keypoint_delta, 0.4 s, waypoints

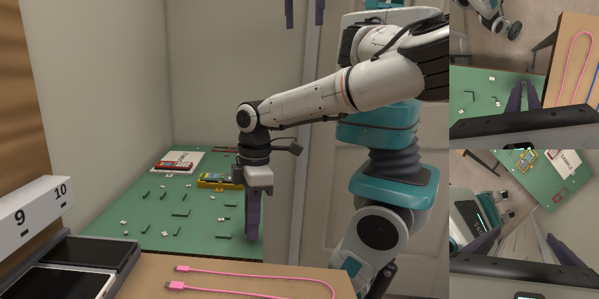R 263 -116 1026, 10 99 6, -47 -1 89, 128. L 59 364 545, 0 100 0, 13 0 -99, 14. Base. Camera 388, 0 30 95, 100 0 0

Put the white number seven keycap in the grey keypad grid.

R500500500 L493468563498500504503500496 B500500500
